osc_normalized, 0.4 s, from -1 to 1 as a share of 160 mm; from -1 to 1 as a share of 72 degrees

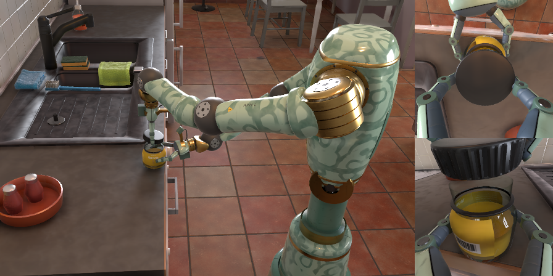R 499 17 35, 74 66 -11, 66 -75 0, 59, tips 0 -35 96, 0 34 97. L 506 21 95, 0 1 -100, -47 88 1, 49, tips 0 31 96, 0 -29 96. Camera -16 915 744, 31 -79 -53, -92 -39 3

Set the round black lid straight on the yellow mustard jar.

[0.000, 0.000, 0.000, 0.000, 0.000, 0.000, -0.06, 0.000, 0.000, 0.000, 0.000, 0.000, 0.000, -0.006, 0.010, 0.006, 0.000, 0.000, 0.000, 0.17, 0.000, 0.000, 0.000, 0.000, 0.000, 0.000]
